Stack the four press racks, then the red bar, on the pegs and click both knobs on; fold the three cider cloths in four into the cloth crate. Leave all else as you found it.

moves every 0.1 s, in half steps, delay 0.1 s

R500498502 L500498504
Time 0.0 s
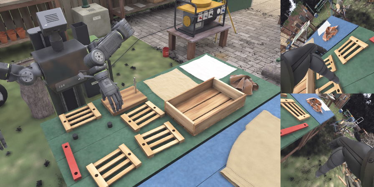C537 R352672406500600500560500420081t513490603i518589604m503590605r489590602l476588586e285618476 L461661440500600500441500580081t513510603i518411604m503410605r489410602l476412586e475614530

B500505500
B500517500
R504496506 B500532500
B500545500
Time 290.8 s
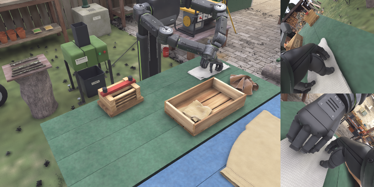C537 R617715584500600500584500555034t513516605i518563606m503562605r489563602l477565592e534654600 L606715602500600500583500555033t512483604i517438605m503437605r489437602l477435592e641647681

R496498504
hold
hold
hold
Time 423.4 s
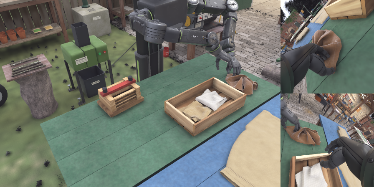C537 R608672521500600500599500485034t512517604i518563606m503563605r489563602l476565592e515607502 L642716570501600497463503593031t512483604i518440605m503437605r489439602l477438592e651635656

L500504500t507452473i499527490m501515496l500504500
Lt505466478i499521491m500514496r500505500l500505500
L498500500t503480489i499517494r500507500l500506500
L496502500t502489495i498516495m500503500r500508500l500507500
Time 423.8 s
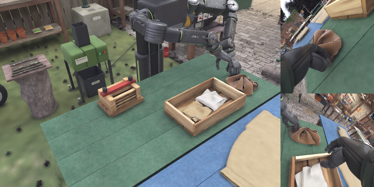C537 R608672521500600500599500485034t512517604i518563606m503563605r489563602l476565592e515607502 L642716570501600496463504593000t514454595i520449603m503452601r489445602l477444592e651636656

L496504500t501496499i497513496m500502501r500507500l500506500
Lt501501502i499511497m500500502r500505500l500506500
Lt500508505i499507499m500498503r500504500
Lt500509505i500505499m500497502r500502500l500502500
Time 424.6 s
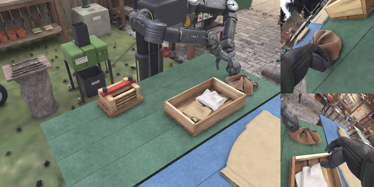C537 R608672521500600500599500485034t512517604i518563606m503563605r489563602l476565592e515607502 L642716569501600496463504593007t513468602i518449604m503448604r489446602l477446592e651636656

Lt500515503i500491502m500493502
Lt500513502i500494501
Lt500513502i500496501m500496501
Lt500499501i500502500m500501500r500504500l500504500
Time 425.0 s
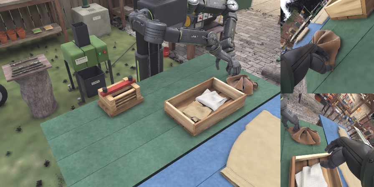C537 R608672521500600500599500485034t512517604i518563606m503563605r489563602l476565592e515607502 L642716569501600496463504593020t513475603i518442605m503443605r489443602l477441592e651636656

Lt502480494i500512497m500506498r500506500l500505500
Lt505463480i499523491m500512495r500505500
Lt507458470i499526487m501514494l500503500
Lt506471477i500520490m501511496r500503500l500503500
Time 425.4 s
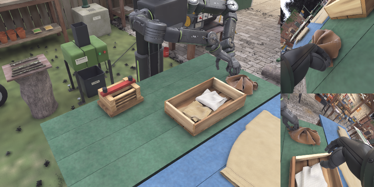C537 R608672521500600500599500485034t512517604i518563606m503563605r489563602l476565592e515607502 L642716569501600496463504593000t513455597i517453602m504453601r489448602l477446592e651636656

Lt505478484i500518492m500506499l500503500
Lt505480486i499516493r500503500l500503500
Lt500517508i501497503m499496504r500499500l501500500
L498504500t500515507i499498502m500498503r500501500l501501500
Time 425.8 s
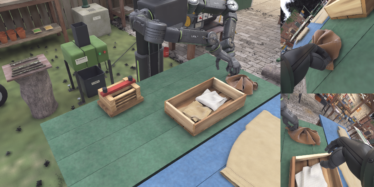C537 R608672521500600500599500485034t512517604i518563606m503563605r489563602l476565592e515607502 L642716570501600496463504593000t513451596i520457602m503455602r489451602l477449592e651636656

Lt500512507m500496502r500503500l500503500
Lt502494498i498503498m500501500r500505500l500504500
Lt501508505i499500502m500502502l500505500
Lm500502502r500505500l500506500
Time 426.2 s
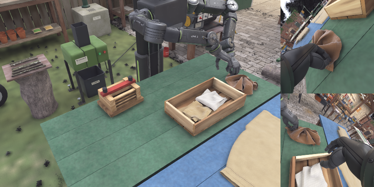C537 R607672521500600500599500485034t512517604i518563606m503563605r489563602l476565592e515607502 L641716569501600496463504593000t512455600i518455604m503455604r489454602l477453592e651636656

L500506502t501508505i500500502m500502502r500505500l500506500
Lt501505504i500504500m500504501r500506500l500506499
Lt501503503m500504501r500505500
L500506502t501502502i500505499m501505500
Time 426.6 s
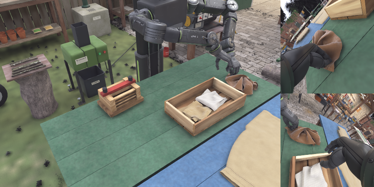C537 R607672521500600500599500485034t512517604i518563606m503563605r489563602l476565592e515607502 L642716569501600496463504593000t511458604i518456606m503458605r489461603l477460592e651636656

Lt503490496i498510496m501505498
L498506504t506469481i496522489m502511494
Lt510455461i495531480m502516490
Lt512455456i495532477m503518489
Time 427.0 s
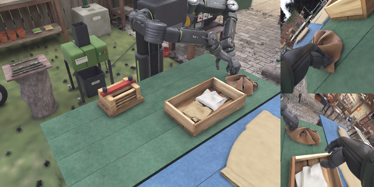C537 R608672521500600500599500485034t512517604i518563606m503563605r489563602l476565592e515607502 L642716569501600496463504593000t511451601i518459605m503462604r489462602l477460591e651636656

Lt512461461i495531479m502514491
Lt511473472i496525482m501507495
Lt511476475i497522484m501506496
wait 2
L498496502
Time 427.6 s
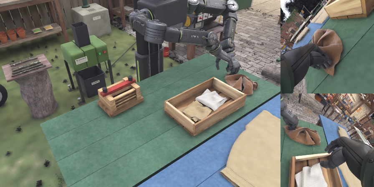C537 R608672521500600500599500485034t512517604i518563606m503563605r489563602l476565592e515607502 L642716570501600496463504593000t510439594i517466602m504469600r489463602l477460591e651636656

L498490502502500500500t511476475r500499500
L498484500504500500500t508485488i498515491m500501499r500497500l500498501
L498480500t504506503i500502499m499494503r500495500l500496501
L496480500t502529510i501487503m499483505r499488501l501493500
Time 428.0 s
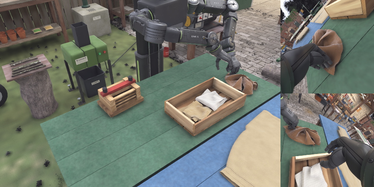C537 R608672521500600500599500485034t512517604i518563606m503563605r489563602l476565592e515607502 L642714570501600498463502593000t510441595i518463603m504468600r489460602l476459592e651635656

L496484500t502525510i501492502m499489505r500496500l500495500
L498486500t501528509i499490501m499485504r500493500l500491500
L498488500t500524509i500493502m499488505r501500499l500497500
Lt499529510i501487501m499483505r500494500l500494500
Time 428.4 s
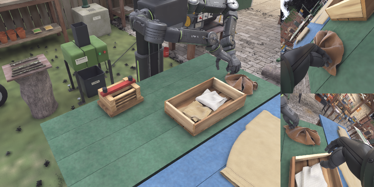C537 R608672521500600500599500485034t512517604i518563606m503563605r489563602l476565592e515607502 L642712570501600498463502593000t513445594i518461602m504466598r489452602l477451592e651634657

Lt499534511i502482502m499478506r500490500l500493500
Lt498534512i502481502m498478507r500491500
Li503481503l500493500
Lt497532512m498482507
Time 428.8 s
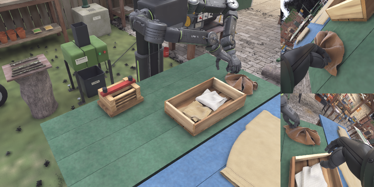C537 R608672521500600500599500485034t512517604i518563606m503563605r489563602l476565592e515607502 L642712570501600498463502593000t513448596i518459599m504460599r489444602l477444592e651634657

Lt497532511
Lt498526507
Lt500508500i500497501m501498500
Lt501502499i499500501
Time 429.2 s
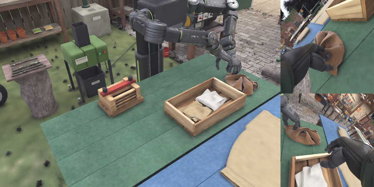C537 R608672521500600500599500485034t512517604i518563606m503563605r489563602l476565592e515607502 L642712570501600498463502593024t510479606i521442604m502443605r489443602l477441592e651634657

Li498500501m501500500
hold
Lt501501499m500498500r500498500l500499500
Lt501502499i499498500m500497500r500497500l500497500
Lr500497500
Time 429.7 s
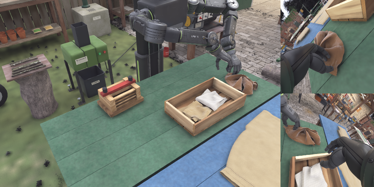C537 R608672521500600500599500485034t512517604i518563606m503563605r489563602l476565592e515607502 L642712570501600498463502593026t511480605i519442604m503442605r489442602l477440592e651634657

Lt501502500
Lt501502500i499498501m500498500r500497500l500497500
Lt501502500i499498501m500498500
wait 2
Lt500502500i500499500m501498500r500498500l500499500
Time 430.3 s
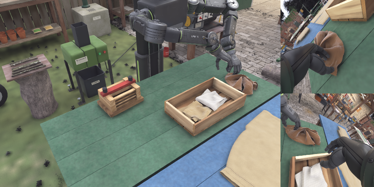C537 R608672521500600500599500485034t512517604i518563606m503563605r489563602l476565592e515607502 L642712570501600498463502593034t512484605i517438605m504437605r489437602l477435592e651634657

hold
Lr500499500
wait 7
L498504500
L498508500
L498512500
L498514502
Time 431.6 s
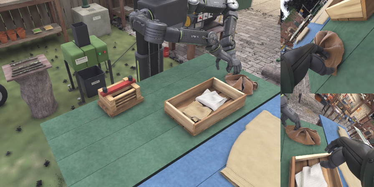C537 R608672521500600500599500485034t512517604i518563606m503563605r489563602l476565592e515607502 L642713570501600498463502593035t512484605i517437605m504437605r489436602l477435592e651634657

L498514502
L498514500
L498508500
hold
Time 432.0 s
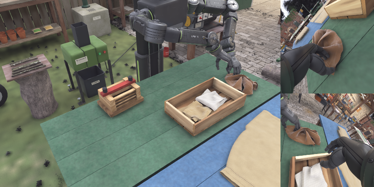C537 R608672521500600500599500485034t512517604i518563606m503563605r489563602l476565592e515607502 L642715570501600498463502593035t512485605i517437605m504437605r489436602l477435592e651635656

hold
Lt501500500
L498502500
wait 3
L498504500
Lt501498500i500502500m500502500r500502500l500502500
Lt501495500m500501500r500506500l500506500
L498502502t501491498i500505499m500502499
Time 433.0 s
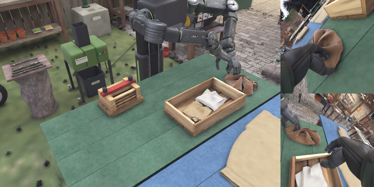C537 R608672521500600500599500485034t512517604i518563606m503563605r489563602l476565592e515607502 L642716570501600499463502593034t512485604i517438605m504438605r489438602l476437592e651635656

Lt501488498i500506499m500502500r500505500
Lt501489498m500503500r500503500l500502500
L498502500
Lt500495500i500503500m500503500r500503500l500503500
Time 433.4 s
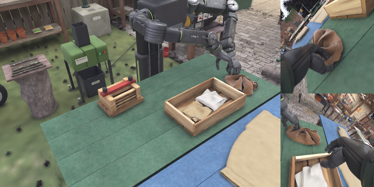C537 R608672521500600500599500485034t512517604i518563606m503563605r489563602l476565592e515607502 L642716570501600498463502593018t513473603i517444605m504440605r489443602l476442592e651636656

Li500503500m500503500r500503500
L498502502t500499500r500503500l501503500
Lt500501500m500502500r500503500l501503500
L498504500t500502501r500503500l500503500
Lt500503501
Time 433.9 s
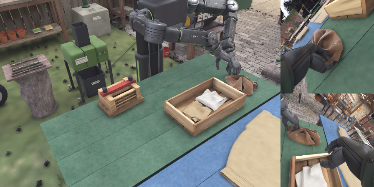C537 R608672521500600500599500485034t512517604i518563606m503563605r489563602l476565592e515607502 L642716569501600498463502593014t513471603i517447604m504443605r489447602l477445592e651636656

Li500499500
Lt500503501r500501500l500501500
hold
Lt500504502i500499501r500499500l500499500
L498502502m500501501r500496500l500496500
Lt500501501m500500501r500500499l500499500
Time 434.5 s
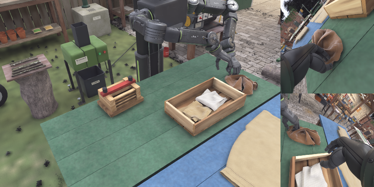C537 R608672521500600500599500485034t512517604i518563606m503563605r489563602l476565592e515607502 L642716569501600498463502593014t513471603i517446605m504444605r489448602l476446592e651636656

L498504502t500496499i500502500m500502500r500502500l500502500
Lt500494498i500504499m500503499r500504500
hold
Lt500495499i500503499l501502500
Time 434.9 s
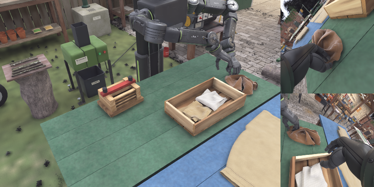C537 R608672521500600500599500485034t512517604i518563606m503563605r489563602l476565592e515607502 L642716569501600498463502593007t513467602i517449604m504446604r489450602l476448592e651636656

hold
Li500502500m500501500
Lt500498500m500502500r500501500
Lt500498499i500502500l500501500
L498504502r500502500
Lt500497499i500502499m500502500l500502500
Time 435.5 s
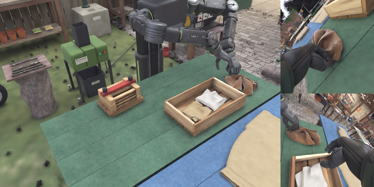C537 R608672521500600500599500485034t512517604i518563606m503563605r489563602l476565592e515607502 L642716569501600498463502593002t513464602i517451604m504449604r489452602l477451592e651636656

hold
Li500502500
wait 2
Lr500501500
L498502504m500501500r500502500
L498498504i500502499
L498494504t500496499l500501500
L498486502
